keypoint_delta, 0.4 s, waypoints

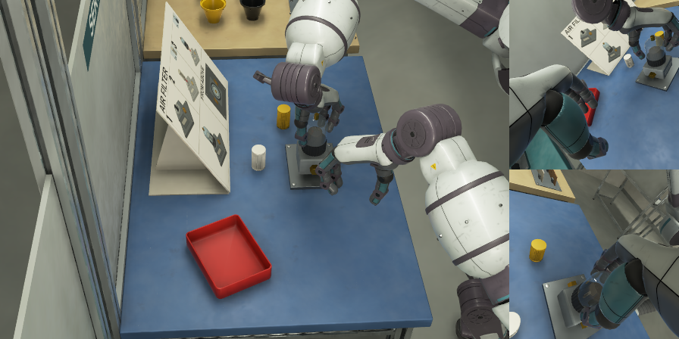R 152 1155 1271, -1 100 0, 66 1 75, 59, tips 21 18 153, 30 97 155, 6 98 155. L 209 1041 976, 0 100 -1, 88 -1 -47, 60, tips 21 -17 153, 30 -98 155, 6 -98 154. Camera 2126, 1 71 70, 100 -1 0

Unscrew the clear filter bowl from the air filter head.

R499500501513500523492499476t501513499i500490499m500493499 L500500500504499498496499502t499500500i500500500m500500500
